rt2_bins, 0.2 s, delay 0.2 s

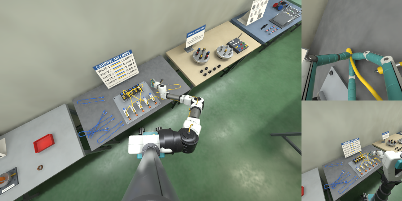R 721 -47 21, 71 34 -62, -56 -27 -78, 2, tips 0 -10 199, 5 4 199, -5 4 199. Base. Head -2 69. Camera 33 -10 1140, 36 -1 -93, -4 -100 0

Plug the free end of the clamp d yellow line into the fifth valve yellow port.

0 128 128 135 128 128 128 247 128 126 129 131 129 130 126 129 130 128 128 128 128 128
